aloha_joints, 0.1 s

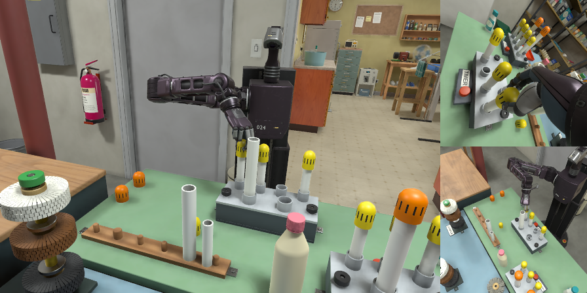R joints 108 60 -87 129 89 -67 36, 417 -108 1114, -1 2 -100, 79 61 1, 27, tips 14 18 104, 23 57 105, 5 58 105, -8 36 47, -19 35 43. Torso joints 674. Base. Camera 1281 -122 1451, -93 -6 -37, -8 100 3
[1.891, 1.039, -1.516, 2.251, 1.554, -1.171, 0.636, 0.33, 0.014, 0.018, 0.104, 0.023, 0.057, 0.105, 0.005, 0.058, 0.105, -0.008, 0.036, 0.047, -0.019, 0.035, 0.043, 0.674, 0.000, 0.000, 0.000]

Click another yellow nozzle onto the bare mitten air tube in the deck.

[1.875, 1.042, -1.524, 2.256, 1.536, -1.160, 0.636, 0.15, 0.018, 0.060, 0.083, 0.017, 0.035, 0.096, 0.004, 0.037, 0.096, -0.008, 0.035, 0.048, -0.018, 0.035, 0.043, 0.673, 0.000, 0.000, 0.000]
